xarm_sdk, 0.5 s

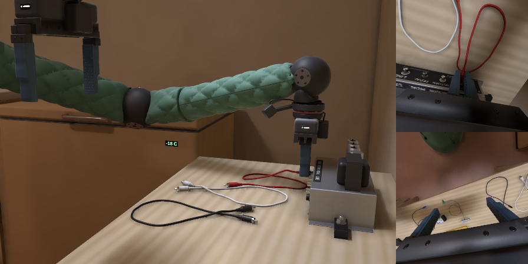R 632 111 246, 0 0 -100, 0 100 0, 110. L 898 564 42, 1 0 -100, -12 99 0, 10. Camera 1046 -326 297, -41 89 -19, 91 42 1
right.set_servo_cartesian([632.0, 111.1, 246.3, -179.9, -0.1, 180.0])
right.set_gripper_position(850)
left.set_servo_cartesian([897.7, 563.7, 41.8, 179.9, 0.4, -173.2])
left.set_gripper_position(78)

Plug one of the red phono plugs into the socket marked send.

right.set_servo_cartesian([632.5, 110.9, 246.3, -179.9, -0.2, 179.9])
left.set_servo_cartesian([896.1, 563.5, 41.7, 179.9, 0.1, -173.2])
left.set_gripper_position(0)
